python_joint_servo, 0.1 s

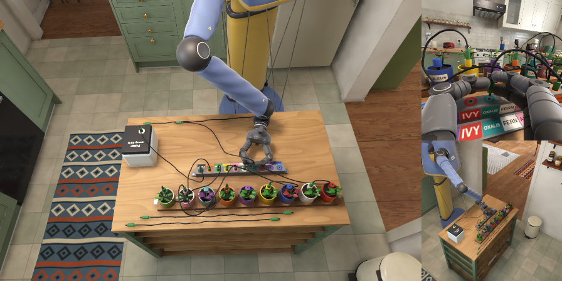R joints 76 40 -132 98 -41 -106 -90, 808 -453 965, 82 -57 -3, -58 -82 0, 2, tips 0 -14 159, 15 8 161, -15 13 161. Torso joints 913. Base. Camera 1235 -769 2071, -48 15 -87, 37 93 -4
arm.servo_j([1.329, 0.697, -2.298, 1.717, -0.717, -1.844, -1.567])
arm.gripper.move(0.002)
arm.move_thumb(0.000, -0.014, 0.159)
arm.move_index(0.015, 0.008, 0.161)
arm.move_middle(-0.015, 0.013, 0.161)
torso.move(0.913)
base.move(0.000, 0.000, 0.000)

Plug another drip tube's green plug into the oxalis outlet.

arm.servo_j([1.321, 0.692, -2.294, 1.708, -0.720, -1.849, -1.578])
arm.gripper.move(0.000)
arm.move_thumb(0.000, 0.007, 0.144)
arm.move_index(0.015, -0.008, 0.149)
arm.move_middle(-0.015, -0.008, 0.149)
base.move(0.000, 0.000, -0.001)
